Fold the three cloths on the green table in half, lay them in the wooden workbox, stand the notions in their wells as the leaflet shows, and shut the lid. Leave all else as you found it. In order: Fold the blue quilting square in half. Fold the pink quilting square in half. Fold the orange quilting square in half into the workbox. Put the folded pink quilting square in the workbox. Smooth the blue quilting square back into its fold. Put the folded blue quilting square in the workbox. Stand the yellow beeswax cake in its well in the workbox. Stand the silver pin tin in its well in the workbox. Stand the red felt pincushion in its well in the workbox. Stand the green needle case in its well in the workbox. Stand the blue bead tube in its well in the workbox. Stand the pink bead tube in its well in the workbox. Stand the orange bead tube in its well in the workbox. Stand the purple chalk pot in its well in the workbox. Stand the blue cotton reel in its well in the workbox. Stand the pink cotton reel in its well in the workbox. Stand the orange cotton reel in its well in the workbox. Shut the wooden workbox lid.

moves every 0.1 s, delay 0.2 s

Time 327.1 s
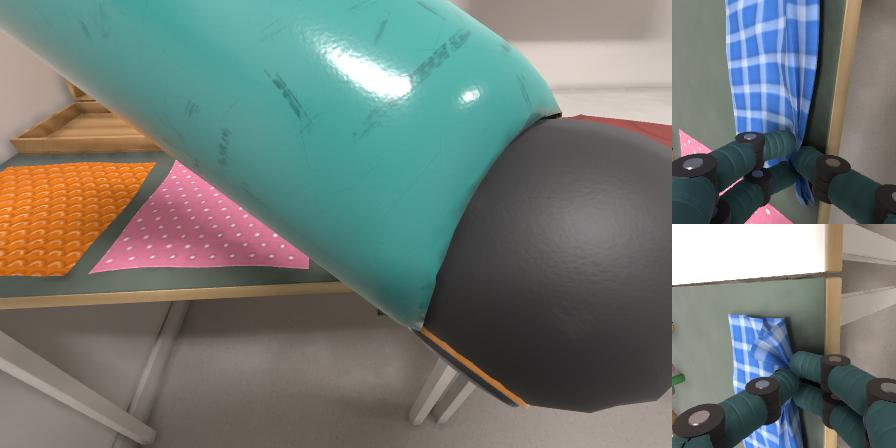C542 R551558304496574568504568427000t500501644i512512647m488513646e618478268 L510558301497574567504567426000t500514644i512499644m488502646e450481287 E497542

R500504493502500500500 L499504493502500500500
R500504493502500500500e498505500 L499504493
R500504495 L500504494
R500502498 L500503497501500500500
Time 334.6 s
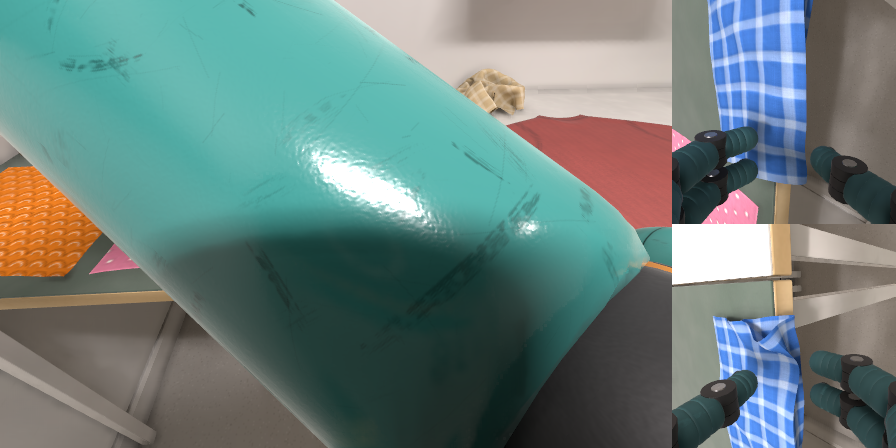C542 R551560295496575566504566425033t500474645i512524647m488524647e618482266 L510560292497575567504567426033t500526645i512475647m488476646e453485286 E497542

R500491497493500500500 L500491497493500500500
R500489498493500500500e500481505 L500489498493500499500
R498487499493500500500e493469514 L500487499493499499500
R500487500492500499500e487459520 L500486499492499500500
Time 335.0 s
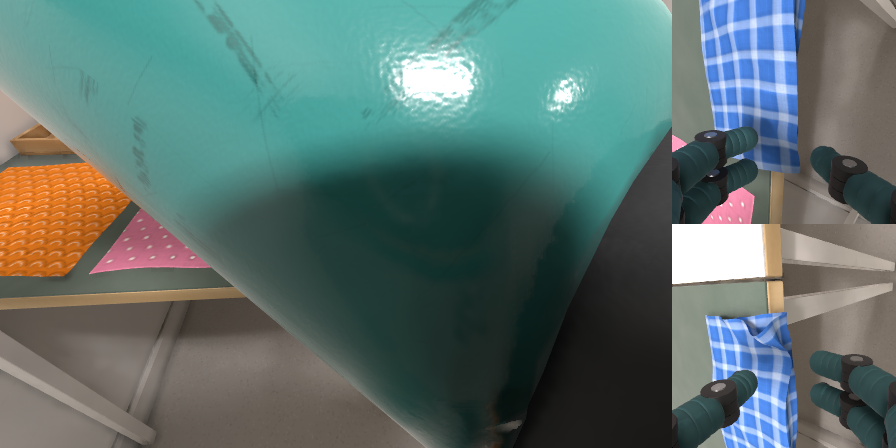C542 R551557292497581559504559419033t500474645i512524647m488524647e619477267 L510557290497581559504559419033t500526645i512475647m488476646e450483287 E497542

R500486502492500499500e487461516 L498486502492500500500
R497488503492501499500e491471510 L495489504491500499500
R492489508492500499500 L491489509492500499500
R488492512492500500500 L489491512493500499500
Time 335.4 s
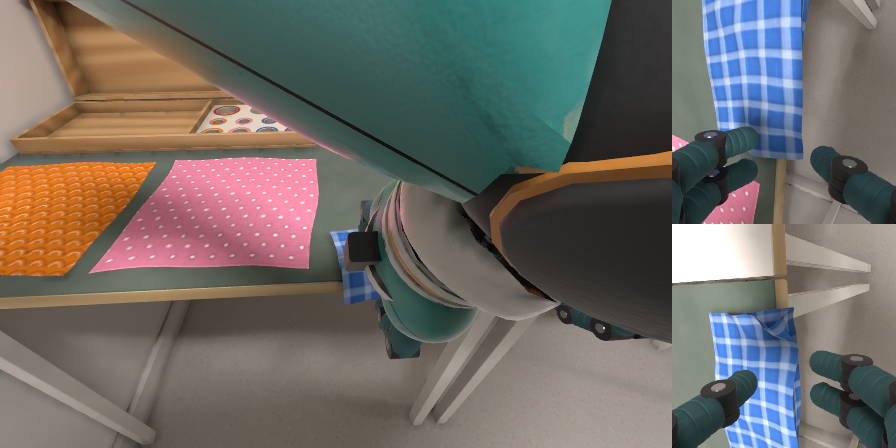C542 R551552292497587550505550413033t500474645i512524647m488524647e615462273 L510552290497587549505549413033t500526645i512475647m488476646e446478288 E497542

R492496509495500500500 L491497509495500500500
hold
R500500500
hold
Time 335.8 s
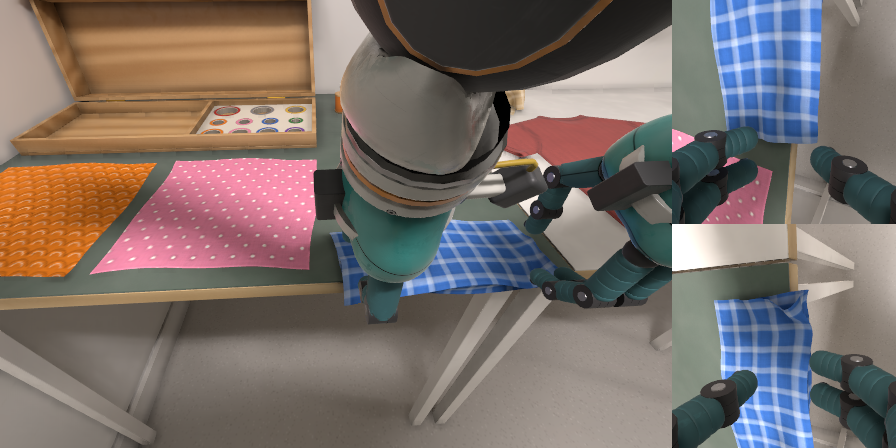C542 R547549296498591542505542409033t500474645i512524647m488524647e612456276 L506549293498591541505541409033t500526645i512475647m488476646e438475289 E497542

R499499501499500500500t500496500i500504500m500504500 L499499501t500504500i500496500m500495500
R493497507496500500500t500488500i500513500m500513500 L493496507497500499500t500513500i500487500m500487500
R487494514494500499500t500481500i500519500m500519500 L487494514493500499500t500519500i500481500m500481500
R483493518492500499500t500485500 L482493517492500500500t500515500
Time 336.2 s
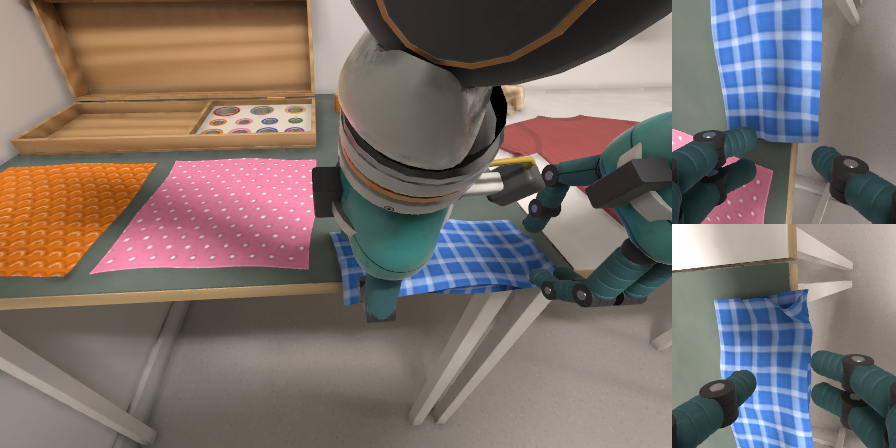C542 R547549296498591541505541409037t500472645i512526647m488526647e611455276 L506549294498591541505541409037t500528645i512473647m488473647e438474289 E497542

R481493518492500500500 L480494517492500500500e476488499
R479495515493500500500 L480497516494500500500e477490498
R478498513495500500500 L478499514495500500500i500499500e477493497
R477500513496500500500 L477500512496500500500
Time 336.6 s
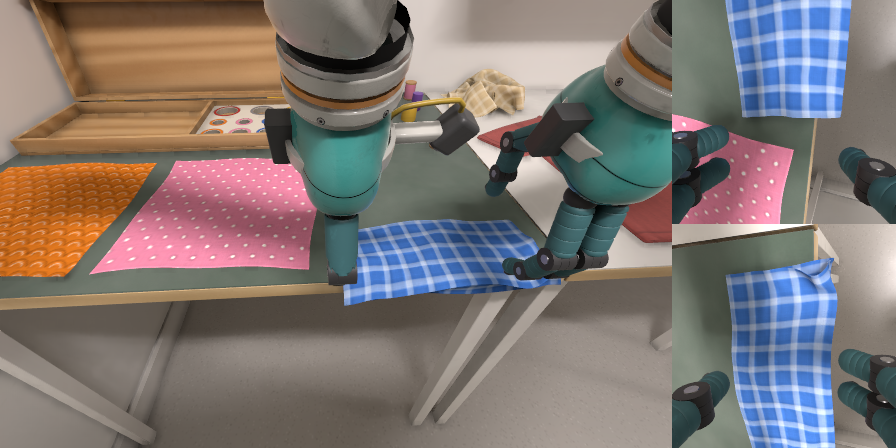C542 R540546303498595531505531405070t500456646i512543647m488543647e605451281 L498546300498595531505531405071t500544645i512457647m488457647e429470289 E497542

R477501512496500500500 L476501513496500500500
R476500512497500500500 L476501513496500499500
R477500512497500500500 L475501513496500499500
R477501513496500499500 L475501513496500500500
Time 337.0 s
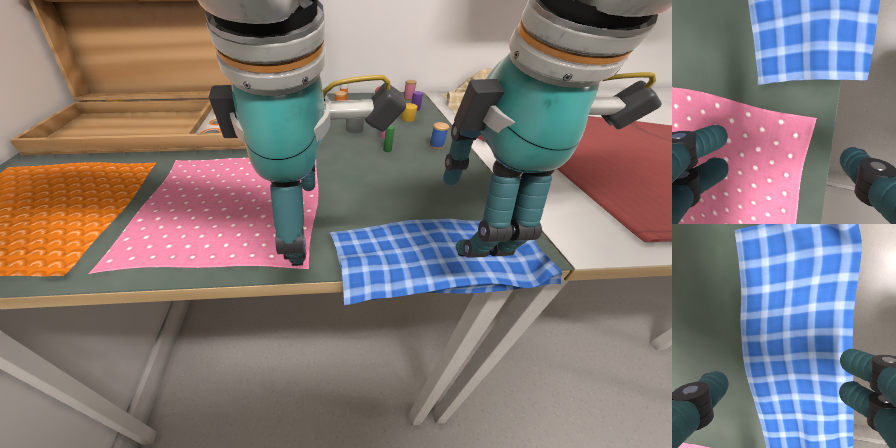C542 R530546308498597525505525403072t500455646i512544647m488544647e595450287 L489546306499597525505525403072t500545645i512456647m488456646e419468287 E497542

R476501513496500499500e474500510 L476500513496500500500
R476500513496500500500 L476500513496500500500
R476500512496500500500 L476501513496500500500
R477501512496500500500 L477501512496500500500
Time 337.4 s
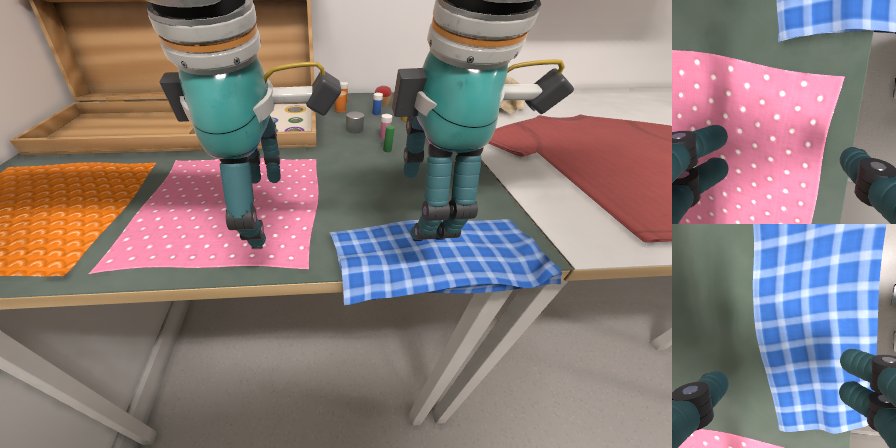C542 R519546313499598519506519402072t500455646i512544647m488544647e585451291 L478546312499598519505519402072t500545645i512456647m488456646e410467284 E497542

R477501512496500500500 L477501512497500500500
R477500512497500500500 L477500513497500500500e489495495
R477501512497500500500 L477501512496500500500e490495495
R477500512497500500500 L478500512496500500500
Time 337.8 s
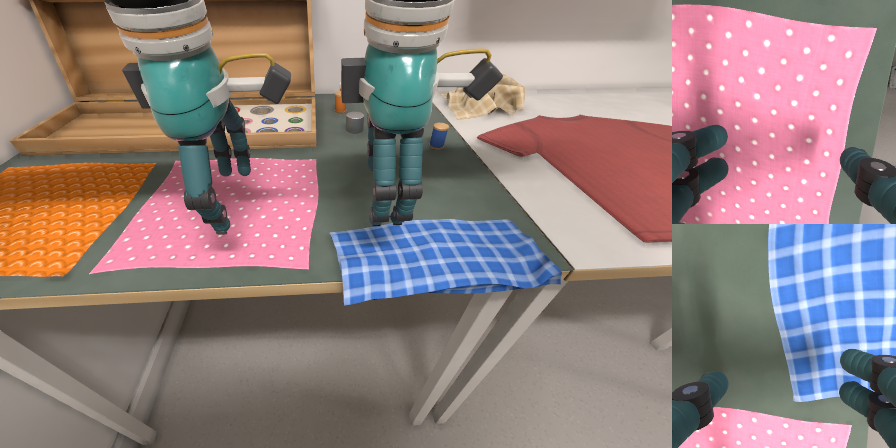C542 R509547318499599513506513401072t500455646i512544647m488544647e575453294 L468547317500599513505513401072t500545645i512456647m488456646e403466281 E497542

R479501512496500500500 L478501512496500500500
R479501511497500500500 L479501511497500500500
R480500511497500500500 L479500511497500500500
R481500510497500500500 L480500511497500500500
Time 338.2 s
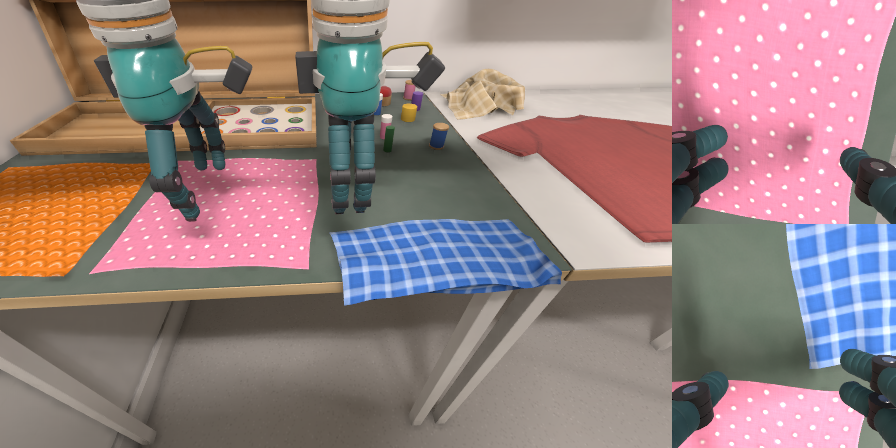C542 R500547323500600507506507400072t500455646i512544647m488544647e565457296 L459547322500600508505508400072t500545645i512456647m488456646e400465279 E497542

R481500510497500500500 L482501510497500500500
R482501509497500500500 L482501509497500500500
R483501509498500500500 L482501509497500500500
R485504508499500500500 L483503509
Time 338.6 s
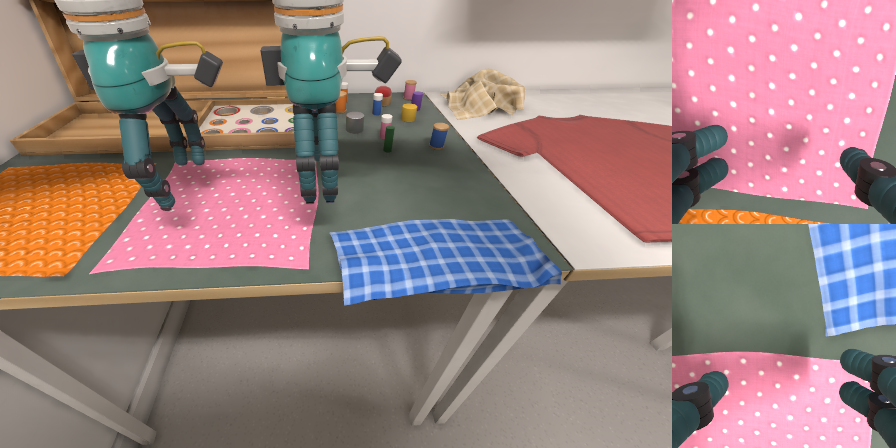C542 R491547328500600503506503400072t500455646i512544647m488544647e556461296 L451547326500600503505503400072t500545645i512456647m488456646e397465278 E497542

R487506508499500500500 L486505508498499500500
R489508507 L488507507
R490509506 L490509506500500500500
R491510505 L491511505
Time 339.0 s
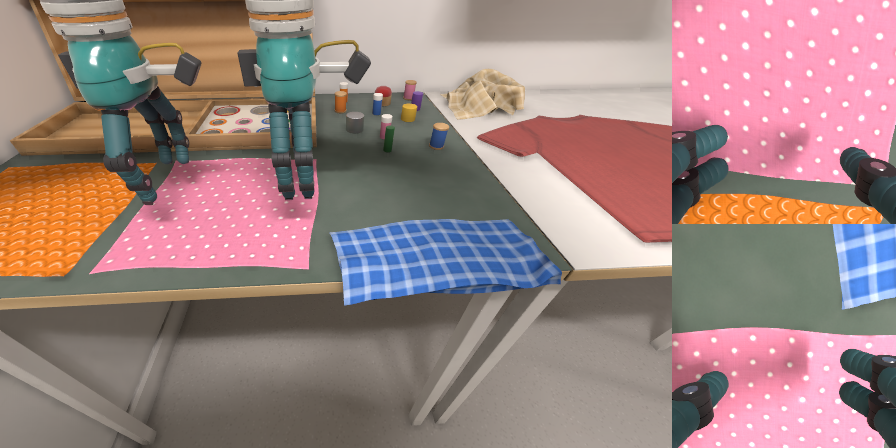C542 R485549331500600500506500400072t500455646i512544647m488544647e547465295 L444549330500600500506500400072t500545645i512456647m488456646e396466277 E497542

R492510505 L492510504
R493509505 L492509505
R493508504 L493508504
R495505502 L496506502
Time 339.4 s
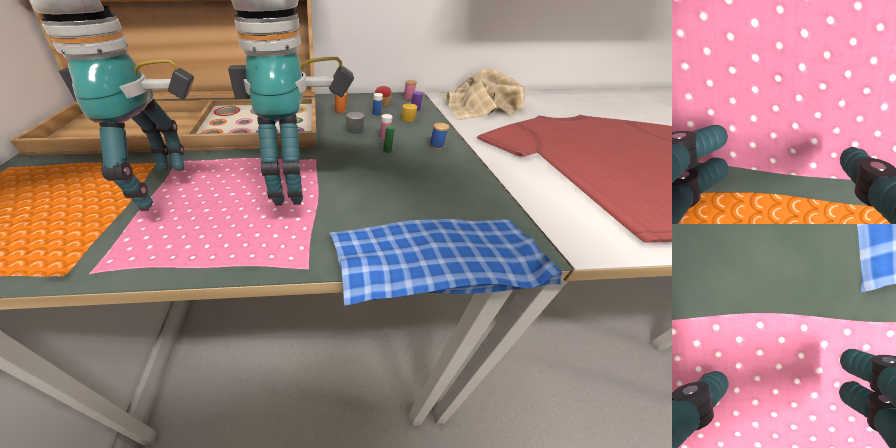C542 R482553333500600500506500400072t500455646i512544647m488544647e541470294 L440553332500600500506500400072t500545645i512456647m488456646e396469277 E497542

R499502501 L499502501
hold
hold
R500503500e497498500 L500502500
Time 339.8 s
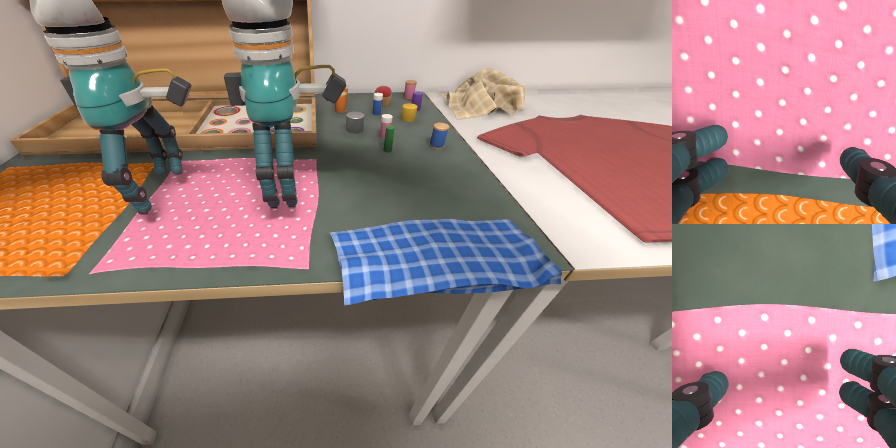C542 R480555334500600500506500400072t500455646i512544647m488544647e538472293 L439555333500600500506500400072t500545645i512456647m488456646e396470277 E497542

R500505500 L500505500
R499507500 L500508500
R500509500 L500508500e503501502
R500509500 L500509500
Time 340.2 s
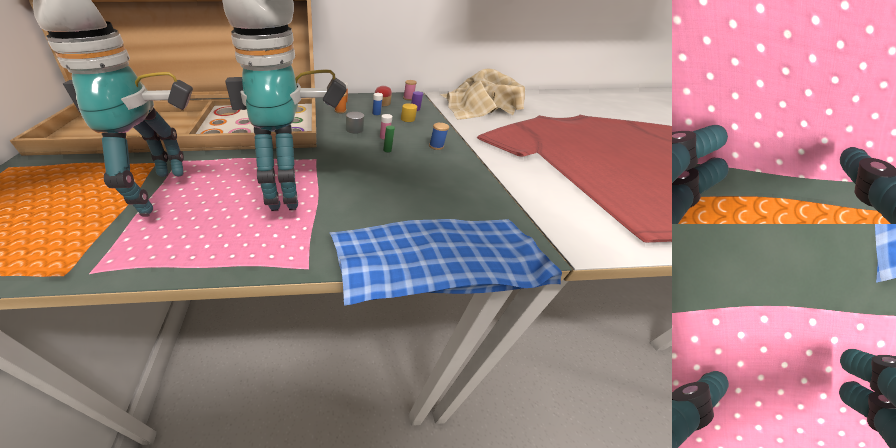C542 R480556334500600500506500400072t500455646i512544647m488544647e537472293 L439556333500600500506500400072t500545645i512456647m488456646e397471277 E497542

R500508500 L500508500
R500508500 L499508499
R500506500 L500506500
R500503500 L500504500
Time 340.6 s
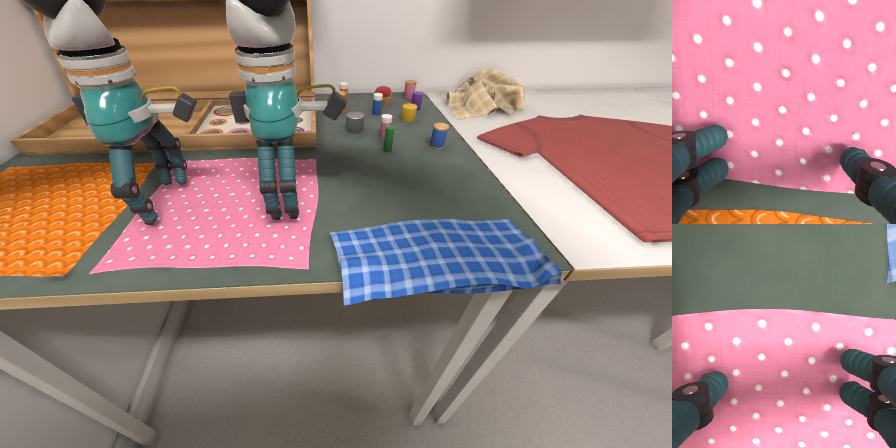C542 R480560334500600500506500400072t500455646i512544647m488544647e536474292 L439560333500600500506500400072t500545645i512456647m488456646e398472277 E497542

R500501500
hold
hold
R500501500 Li500499500
R500502500
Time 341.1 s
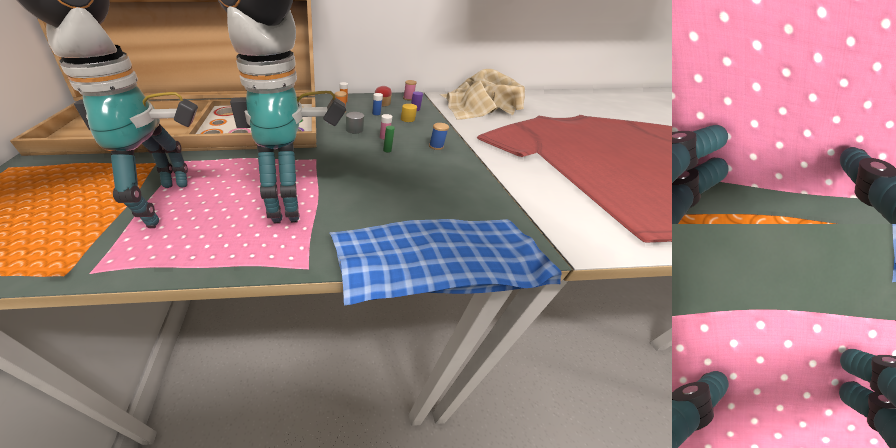C542 R480562334500600500506500400072t500455646i512544647m488544647e535476292 L439561333500600501506501400072t500545645i512456646m488456646e398473277 E497542

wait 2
Rt500505500i500495500m500495500 Lt500495500i500505500m500505500
hold
Rt500505500i500495500m500495500 Lt500495500m500505500
Rt500505500i500495500m500495500 Lt500495500i500505500m500505500
R500502502t500505500i500495500m500495500 Lt500495500i500505500m500505500
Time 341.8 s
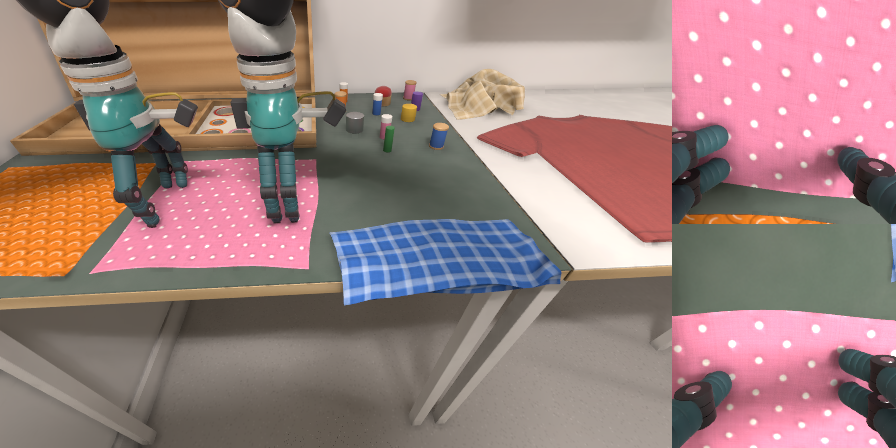C542 R480562334500600499506499400067t500459646i512542647m488542646e535476291 L439561333500600501506501400068t500543645i512457646m488458646e398473277 E497542

Rt500505500i500495500 Lt500495500i500505500m500505500
Rt500505500 L500502500t500495500i500505500m500505500
Rt500505500i500495500m500495500 Lt500495500i500505500m500505500
Rt500505500 Lt500495500i500505500m500505500
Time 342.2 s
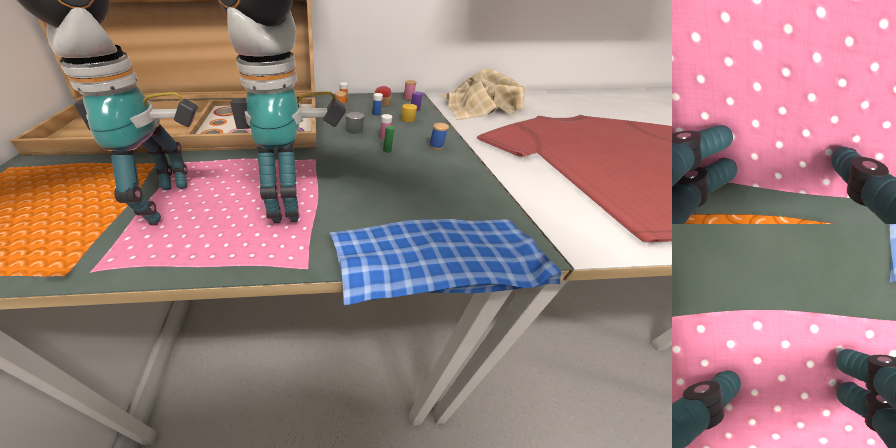C542 R480562334500600499506499400060t500464646i512541647m488542646e535476291 L439561333500600500506500400061t500539646i512460646m488463646e398473277 E497542

Rt500505500i500499500m500499500 Lt500495500i500505500m500505500
Rt500505500 Lt500495500i500505500m500505500
Rt500505500 Lt500495500i500505500m500505500
Rt500506500i500499500 Lt500494500i500505500m500505500
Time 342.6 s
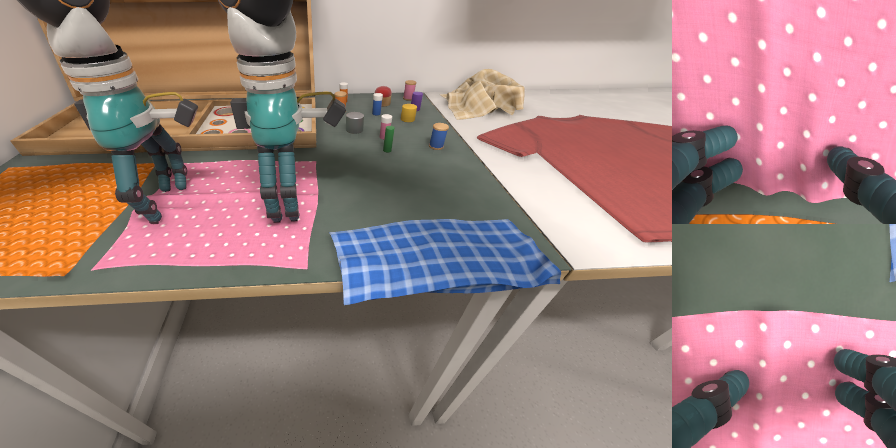C542 R480562334500600499506499400054t500469646i512540647m488541646e535476291 L439561333500600500506500400055t500536646i512463647m488466647e398473277 E497542

Rt500506500i500499500m500499500 Li500505500m500505500
Rt500506499 Lt500499500i500505500m500505500
Rt500506499i500499500 Li500505500m500505500
Rt500506499m500499500 Li500505500m500505500
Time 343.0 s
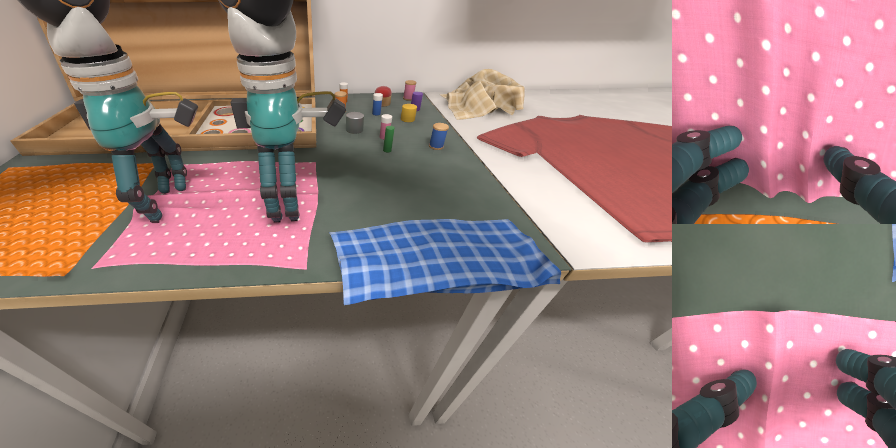C542 R480562334500600500506500400051t500474646i512541647m488542646e535476292 L439561333500600500506500400049t500534646i512466647m488470647e398473277 E497542

Rt500505500 Li500505500m500506500
Rt500504500 Li500505500
Rt500504500 Li500505500m500506500
Rt500504500 Li500505500m500502500
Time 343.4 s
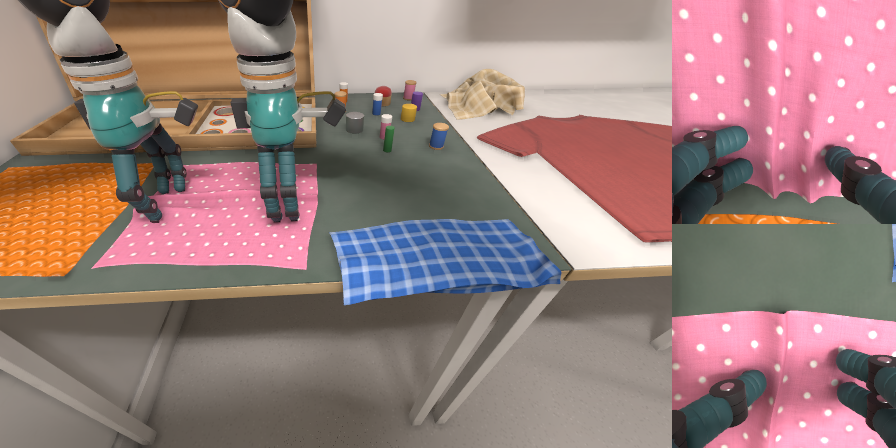C542 R480562334500600500506500400044t500481645i512541646m488542646e535476291 L439561334500600500506500400047t500535646i512470647m488473647e398473277 E497542

Rt500504500 Li500505500m500501499
Rt500504500 Li500505500
Rt500504500 Li500505500
Rt500504500 Li500506500
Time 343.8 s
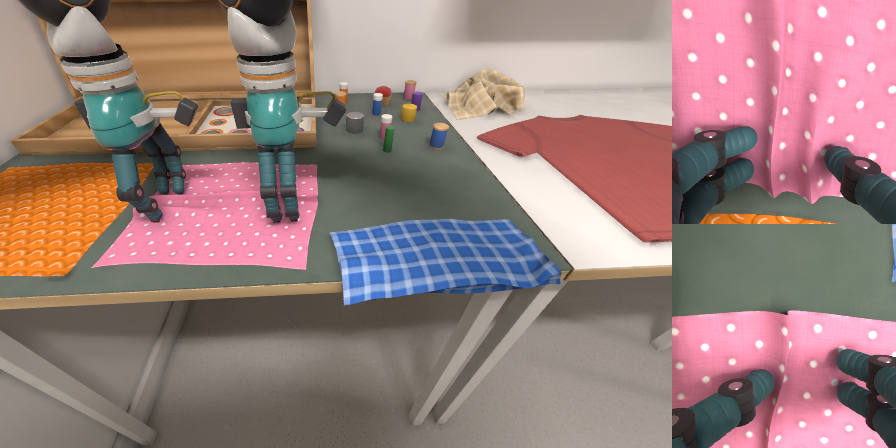C542 R480562334500600499506499400039t500485645i512541646m488542646e535476291 L439561334500600501506501400044t500535646i512476647m488473647e398473277 E497542

Rt500504500
Rt500504500 Li500502499
Rt500504500 Lt500494499i500505499m500503500
Rt500504500 Lt500490498i500508498m500507499
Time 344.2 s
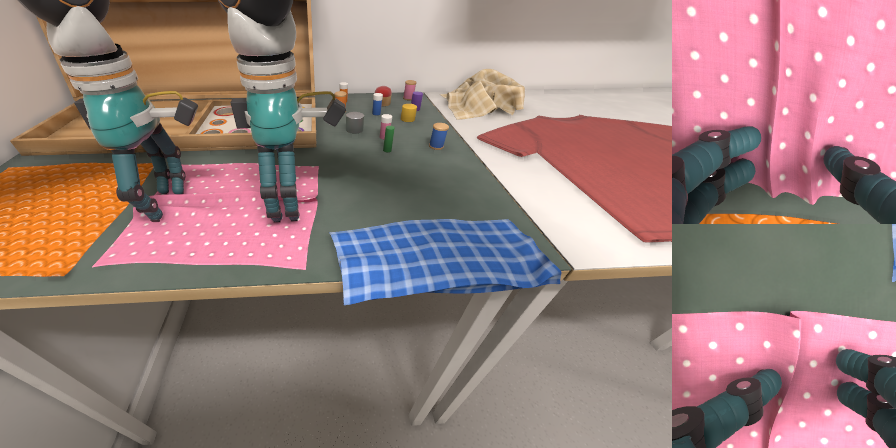C542 R480562334500600499506499400035t500490645i512541646m488542646e535476291 L439561334500600501506501400042t500534646i512478647m488474646e398473277 E497542

Rt500504500 Lt500487497i500509497m500509498
Rt500505500 Lt500489497i500510497m500508498
Rt500501499i500498500m500498500 Lt500492498i500509498m500507498
Rt500504498i500494500m500494500 Lt500495499i500506499m500506499
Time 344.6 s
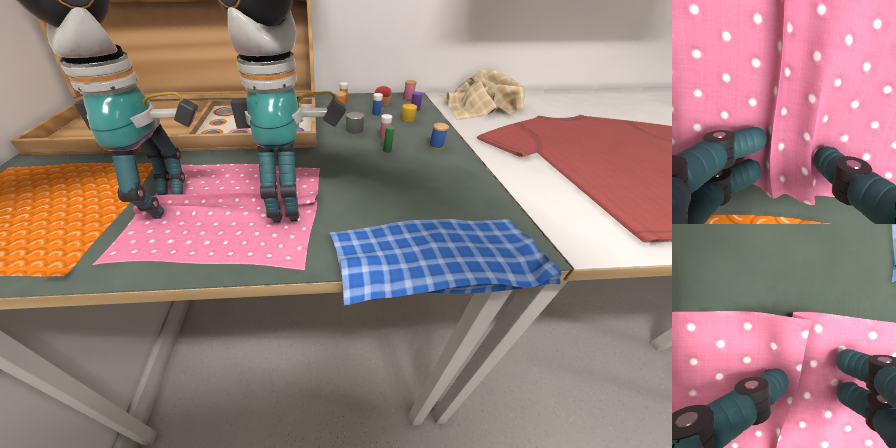C542 R480562334500600499506500400030t500495645i512541646m488542646e535476291 L439561334500600500506500400028t500526644i512482646m488480646e398473277 E497542

Rt500508496i500491500m500490500 Lt500496500i500505500m500505500
Rt500509495i500490499m500490499 Lt500497500i500504500m500504500
Rt500507497i500490499m500491500 Lt500496500i500504500m500504500
Rt500505498i500491499m500494499 Lt500496499i500504499m500504499
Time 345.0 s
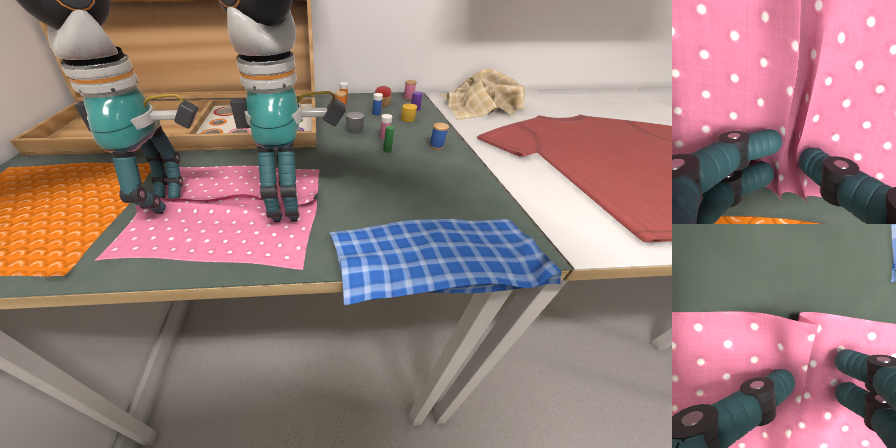C542 R480562334500600499506499400023t500500644i512539647m488539646e535476291 L439561333500600500506500400012t500518642i512491644m488487644e398473277 E497542

Rm500495500 Lt500496499i500504499m500504499
Rt500503500i500495500m500494500 Li500504500
Ri500496500m500495500 Lt500497500i500503500m500503500
Ri500496499m500494499 Li500503500
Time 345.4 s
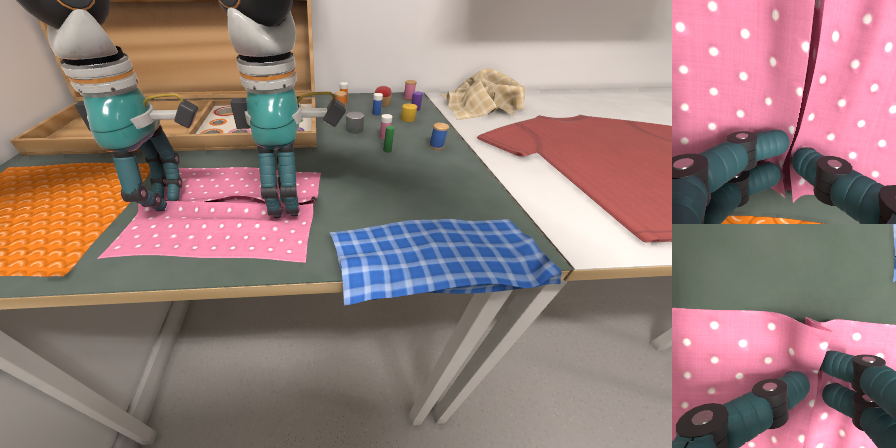C542 R480562334500600500506500400007t500507640i512530646m488532646e535476291 L439561333500600500506500400003t500513642i512495643m488491644e398473277 E497542

Ri500496499m500494499 Lt500497500m500503500
Li500504499m500503500
Rm500497500 Lt500497499
Lt500496499i500504499m500503500
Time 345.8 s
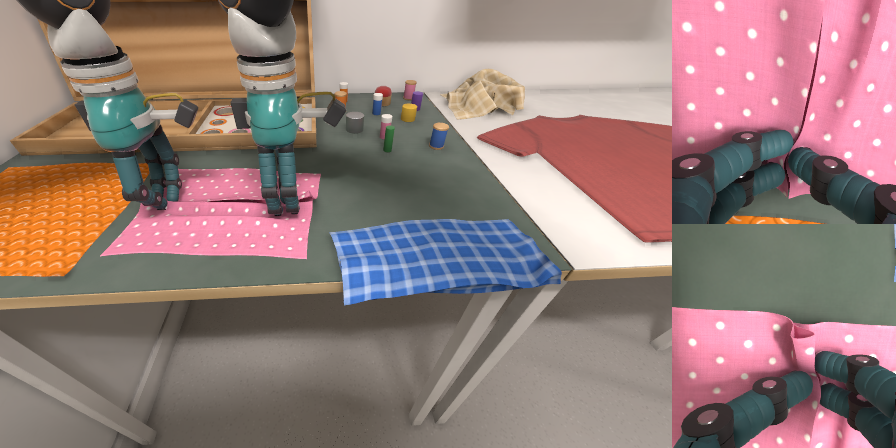C542 R480562334500600500506500400002t500509641i512526645m488528645e535476291 L439561333500600500506500400000t500511642i512497644m488494644e398473277 E497542

Ri500497500m500498500 Li500504499
R500499500 L500499500t500496499i500505499m500503499
R500496500m500498500 L500496500t500495499
R500493501 L500493500i500506498m500503499
R500490501m500498500 L500490500t500496499
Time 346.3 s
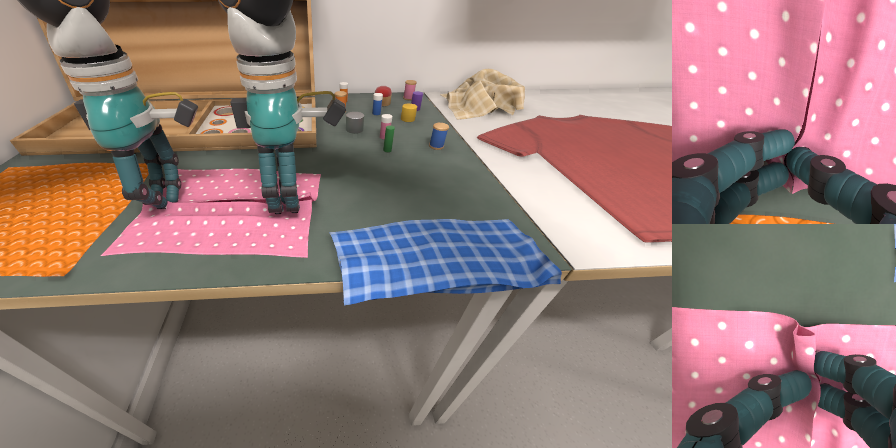C542 R480562334500600500506500400000t500508641i512525645m488525645e535476291 L439561333500600500506500400000t500510643i512498645m488496644e398473277 E497542

R500488501i500499500 L500489499t500496498i500506497m500502499
R500488501 L500489499t500495498i500507497
R500488502i500499500 L500489500
R500489501 L500489500m500502500
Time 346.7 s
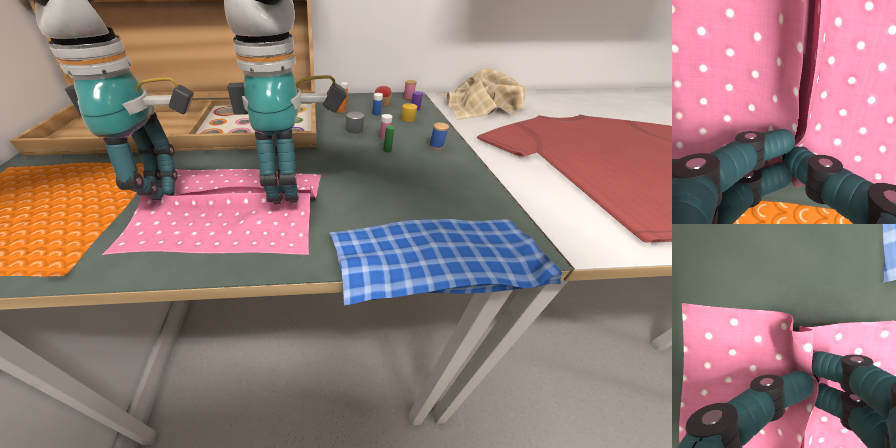C542 R480557335500600500506500400000t500509641i512523645m488524645e536473292 L439557333500600500505500400000t500509643i512498645m488498643e397471277 E497542

R500490501 L500490499
R500492501i500499500 L500492499
R500494501 L500495500
hold
